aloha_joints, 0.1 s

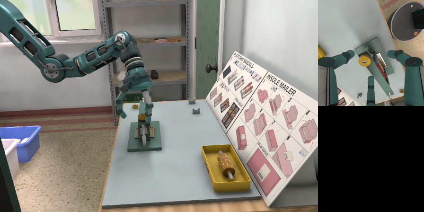R joints 6 32 83 -30 -88 -136, 578 -111 1043, 0 0 -100, -55 84 0, 90, tips 0 -54 153, 46 27 152, -46 27 152. Torso joints 828. Base. Camera 656 -984 1413, -1 93 -37, 100 0 -4
[0.112, 0.564, 1.453, -0.518, -1.535, -2.376, 0.61, 0.000, -0.054, 0.153, 0.046, 0.027, 0.152, -0.046, 0.027, 0.152, 0.828, 0.000, 0.000, 0.000]

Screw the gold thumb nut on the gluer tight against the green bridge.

[0.126, 0.522, 1.529, -0.433, -1.495, -2.528, 0.62, 0.000, -0.054, 0.153, 0.047, 0.027, 0.152, -0.046, 0.027, 0.152, 0.828, 0.000, 0.000, 0.000]
